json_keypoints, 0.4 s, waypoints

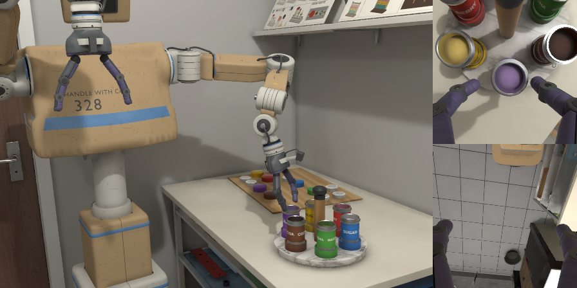R 394 -113 469, 0 0 -100, 0 100 0, 126, tips 0 -74 146, 0 74 147. L 354 430 121, 26 15 -95, 51 -86 0, 63, tips 0 41 146, 0 -39 147. Base. Camera 1365 -341 568, -86 46 -21, 48 88 -4
{"right": {"points": [394.7, -113.2, 588.5, 394.4, -186.5, 468.7, 394.4, -40.4, 468.4], "thumb": [0.0, -74.4, 146.1], "index": [0.0, 73.6, 146.7]}, "left": {"points": [323.2, 412.5, 235.2, 375.5, 394.6, 120.8, 332.9, 466.1, 120.5], "thumb": [0.0, 40.6, 146.3], "index": [0.0, -39.3, 146.8]}, "base": [0.0, 0.0, 0.000]}

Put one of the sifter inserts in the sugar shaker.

{"right": {"points": [393.8, -112.8, 588.8, 393.7, -186.0, 468.9, 393.6, -39.9, 468.7]}, "left": {"points": [253.7, 433.1, 244.8, 310.4, 427.1, 130.4, 249.4, 491.0, 130.9], "thumb": [0.0, 42.6, 146.3], "index": [0.0, -43.0, 146.7]}}
